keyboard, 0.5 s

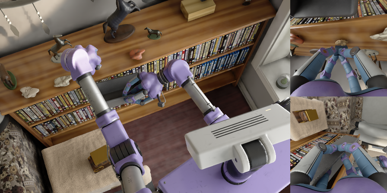R -132 1419 609, -84 47 -28, -53 -60 59, 2, tips 0 -12 177, 9 -2 175, -1 10 178, -10 1 179. L -288 1332 758, 4 87 49, -53 44 -73, 0, tips 0 10 177, 9 0 178, 0 -10 177, -10 0 177. Camera 2257, -3 92 40, 100 4 0

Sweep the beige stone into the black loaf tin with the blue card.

R> x2 thumb 0 0 1 L> d1 s3 thumb 1 0 1 middle 0 -1 1 ring 0 0 -1
